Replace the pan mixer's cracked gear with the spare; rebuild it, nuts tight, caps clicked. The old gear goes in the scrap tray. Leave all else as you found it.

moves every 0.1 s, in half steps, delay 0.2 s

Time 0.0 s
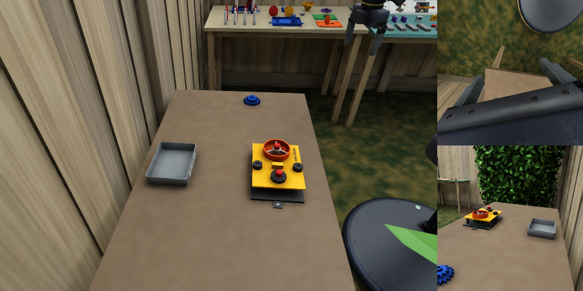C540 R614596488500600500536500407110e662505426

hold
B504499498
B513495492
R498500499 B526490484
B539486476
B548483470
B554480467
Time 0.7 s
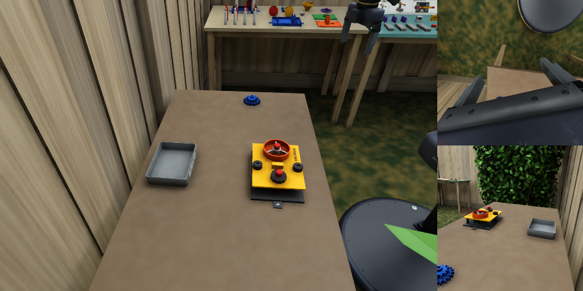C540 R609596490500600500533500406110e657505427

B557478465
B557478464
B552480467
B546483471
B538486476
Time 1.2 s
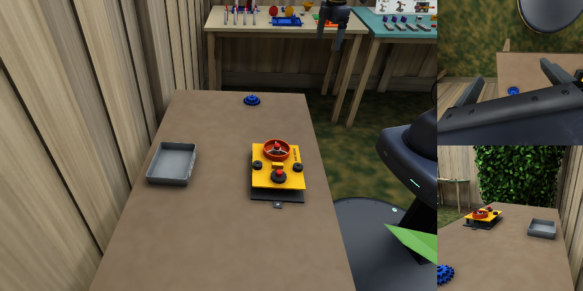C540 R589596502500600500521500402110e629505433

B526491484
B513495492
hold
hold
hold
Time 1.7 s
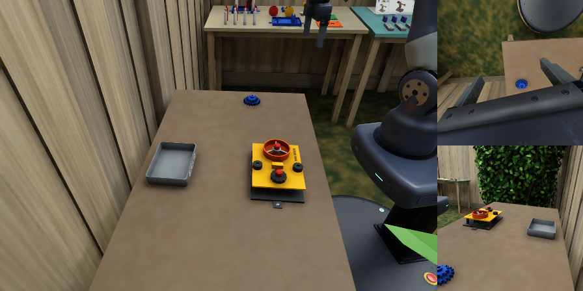C540 R580596509500600500514500401110e613505438

hold
R488502481500500500460
R478506462500500500460
R471510448500500500460
R466512443500500500460
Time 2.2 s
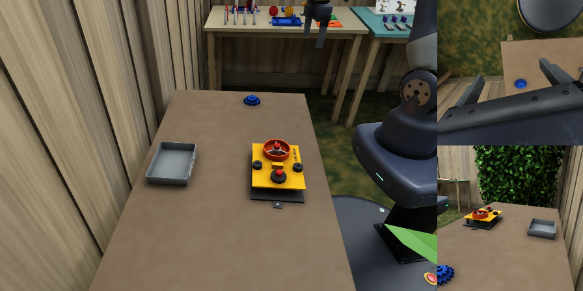C540 R578597505500600500515500401098e613505436

R463512436500500500460
R461512428500500500460
R459514420500500500460
R457516416498500501467
R456516410
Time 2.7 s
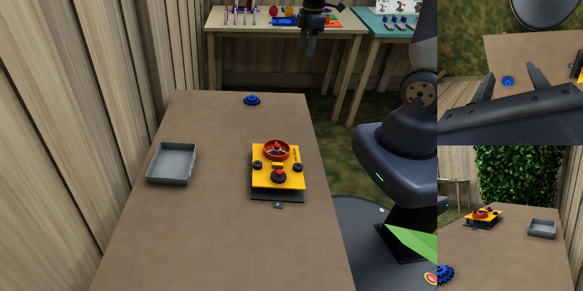C540 R568601487500600501514501401053e612502427

R456516406
R458516405
R459518402
R460518401
R463518402500502500500
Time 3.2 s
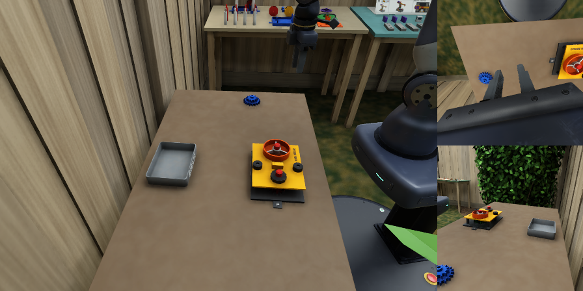C540 R556605461500600500514500401029e612501419

R465518401
R467518405
R468516408
R470516412
R476516418
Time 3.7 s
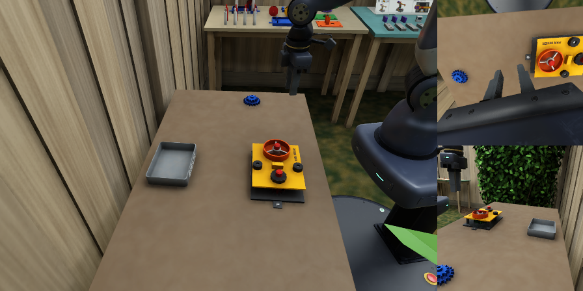C540 R547610435500600501514501401029e609500413

R478514422
R479512430
R483512437
R486510447
R489508456
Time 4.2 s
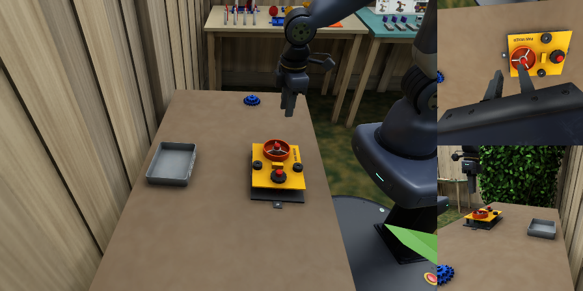C540 R541614415500600501514501401029e605501409

R493504474
hold
hold
hold
hold
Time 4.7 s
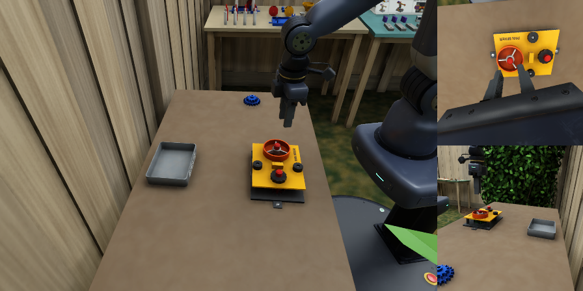C540 R540615408500600500514500401029e603502407

hold
hold
R501498502
hold
R501500502
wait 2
R498506501500494500500
R496518502500486500500
R492538502500482500500
R490556503500480500500
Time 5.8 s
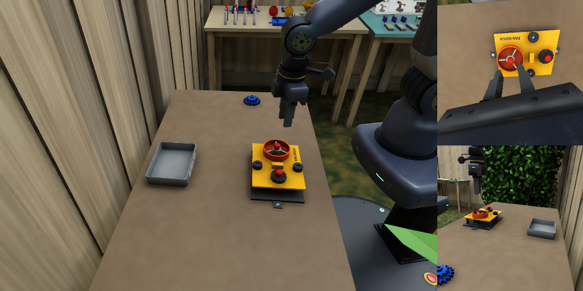C540 R539616409500600500515500401029e602502407

R492564502500482500500
R494564501498484501500
R496556500498490501500
R498546501500496500500
R501532502
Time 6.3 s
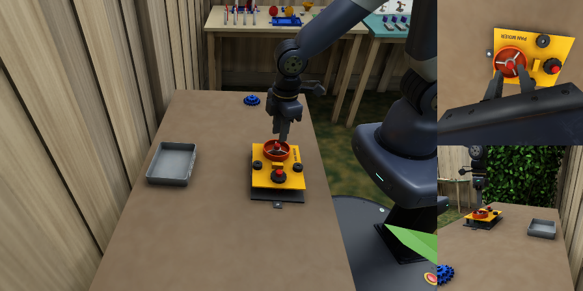C540 R537632409500600500533500405029e587508408

R503522501
R500510500
hold
hold
hold
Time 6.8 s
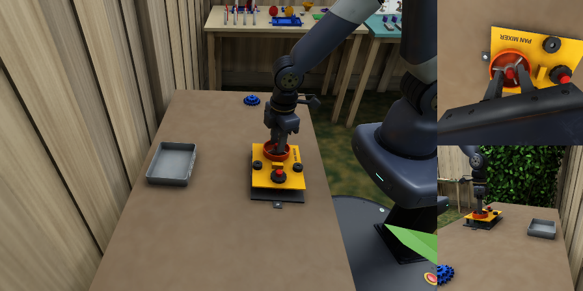C540 R537639409500600500533500406029e583510408

R501498502500500500470
hold
hold
hold
hold
hold
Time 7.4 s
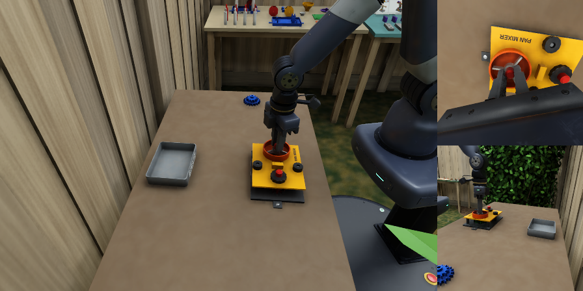C540 R537639409500600500533500406016e583510408

R501492502
R501476502
R501460502
R501452502
R491462500
R472472499
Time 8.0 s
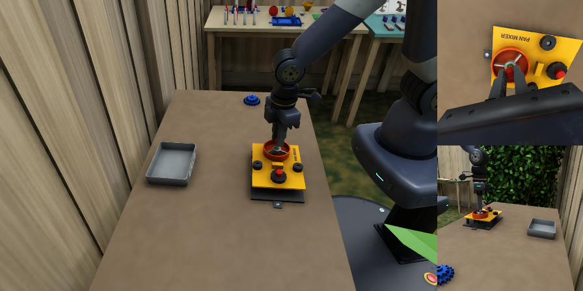C540 R537632409500600500533500406016e588507408

R449496497
R431530497
R419554497
R415560497
R422560497
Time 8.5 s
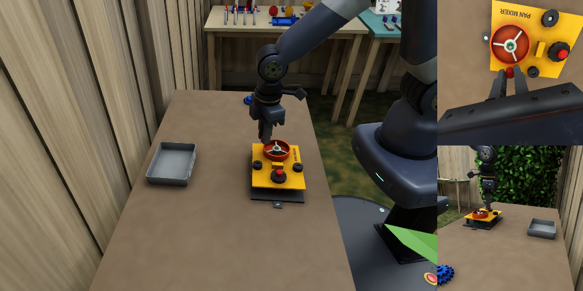C540 R524633408501600500533500406016e582510408

R434560498
R452554498
R470552499
R487544500
R496532502
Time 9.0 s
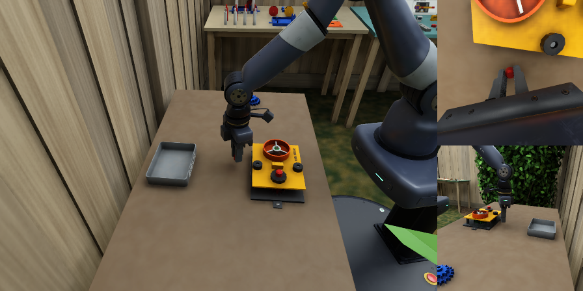C540 R506649407501600500533500406016e562526408

R500518500
hold
hold
R503506501501500502513
hold
